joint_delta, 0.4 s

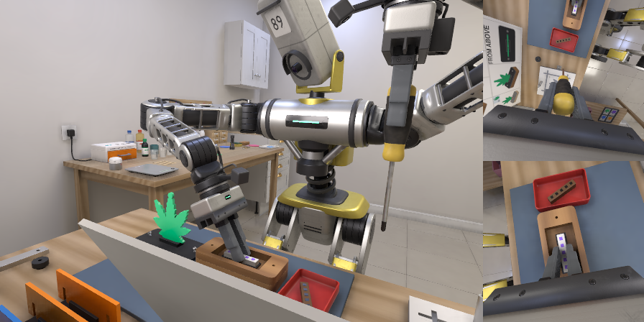R joints 91 30 -103 100 -77 50 -29, 426 8 46, -2 50 -86, 100 6 1, 13. L joints 137 46 -111 93 123 -103 137, 414 240 312, -1 0 -100, -100 -5 1, 29. Torso joints 295. Base. Camera 839 275 314, -82 -54 -18, -55 83 3

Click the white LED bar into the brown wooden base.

R491496497489499497491487 L499499500497500500498490
